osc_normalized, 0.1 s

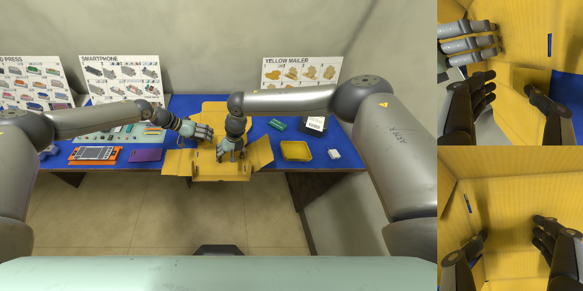R 549 -54 21, 6 2 -100, -2 100 2, 79, tips 0 -50 145, 23 48 147, 0 47 147, -23 48 147. L 628 62 59, 10 -73 -67, 29 67 -68, 49, tips 0 34 145, 23 -33 147, 0 -33 147, -23 -33 147. Base. Head 0 52. Camera 128 1 643, 61 0 -79, 0 -100 0

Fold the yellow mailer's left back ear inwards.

[0.000, 0.000, 0.000, 0.000, 0.000, 0.000, -0.26, 0.000, 0.000, 0.000, 0.000, 0.000, 0.000, 0.000, 0.000, 0.000, 0.000, 0.000, 0.000, 0.002, 0.003, 0.001, 0.000, 0.000, 0.000, 0.23, 0.000, 0.000, 0.000, 0.000, 0.000, 0.000, 0.000, 0.000, 0.000, 0.000, 0.000, 0.000, 0.000, 0.000, 0.000, 0.000, 0.000]
